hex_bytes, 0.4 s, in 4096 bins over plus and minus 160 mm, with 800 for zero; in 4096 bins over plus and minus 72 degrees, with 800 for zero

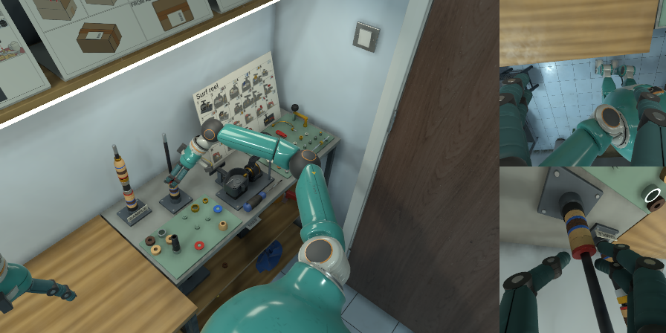R -249 941 908, -61 78 -10, -10 -21 -97, 32, tips 0 -24 145, 12 27 147, -12 22 146. L -376 662 297, 0 100 0, 77 0 64, 126, tips 0 75 145, 12 -74 147, -12 -74 147. Base. Camera 1058, 1 70 72, 100 -1 0

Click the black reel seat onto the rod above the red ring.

8BE7DC74F800800800B768007E58018007F180180081B801800800800800800800000800800800800800800800800800800800800
